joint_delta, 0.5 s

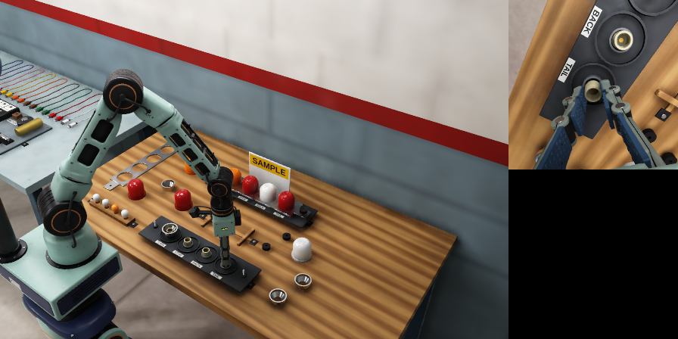R joints 25 30 -20 119 18 33 -13, 341 -280 74, 0 0 -100, 71 71 0, 23. Torso joints 438. Base. Camera -475 -1001 1190, 65 48 -59, 59 -81 -1

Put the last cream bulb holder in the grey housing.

R511520512500511479490496 B500500500
